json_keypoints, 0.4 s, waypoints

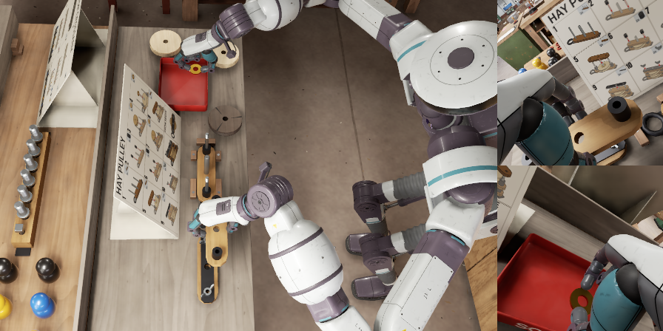R 788 -363 66, 2 0 -100, 99 -14 2, 17, tips 24 31 134, 26 83 135, 9 55 78. L 728 243 155, 0 0 -100, -100 -1 0, 49, tips 22 -22 153, 34 -92 155, 8 -92 154. Base. Camera 779 853 1507, -9 -51 -86, -100 4 8
{"right": {"points": [785.9, -362.9, 185.6, 769.6, -360.5, 65.2, 806.4, -365.7, 65.9], "thumb": [24.5, 31.5, 133.7], "index": [25.7, 82.6, 135.4], "middle": [8.7, 55.5, 78.4]}, "left": {"points": [728.4, 243.6, 274.9, 693.6, 243.2, 155.0, 762.9, 243.7, 154.9], "thumb": [21.6, -22.2, 153.2], "index": [34.4, -91.8, 154.8], "middle": [8.4, -91.9, 154.2]}, "base": [0.0, 0.0, 0.000]}

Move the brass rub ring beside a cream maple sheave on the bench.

{"right": {"points": [871.6, -488.6, 184.1, 864.5, -486.3, 63.8, 885.6, -491.3, 64.5], "thumb": [24.4, 34.2, 131.8], "index": [26.7, 76.8, 133.3], "middle": [8.8, 55.5, 78.3]}, "left": {"points": [728.5, 243.7, 275.7, 701.1, 243.3, 155.7, 755.5, 243.7, 155.6], "thumb": [23.9, -62.2, 141.2], "index": [32.7, -72.2, 150.7], "middle": [7.2, -71.2, 146.7]}, "base": [0.1, -0.1, 0.000]}
